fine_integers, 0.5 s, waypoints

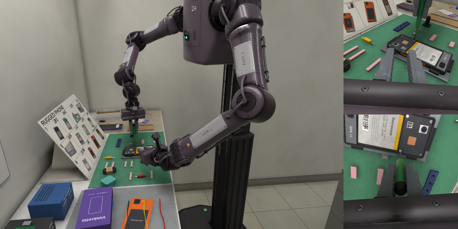R 362 -169 103, 0 0 -100, 100 7 0, 14. L 354 6 90, 31 -93 -21, -95 -31 0, 20. Base. Camera 504 862 562, -30 -89 -34, -95 32 0
36248,-16939,10312,21435,22944,55,1396,35401,631,9030,16173,-11647,13066,1989,0,0,0

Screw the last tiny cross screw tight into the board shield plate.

35968,-16779,10052,27245,15625,100,0,35403,647,9069,16133,-11640,13100,1989,-22,30,0
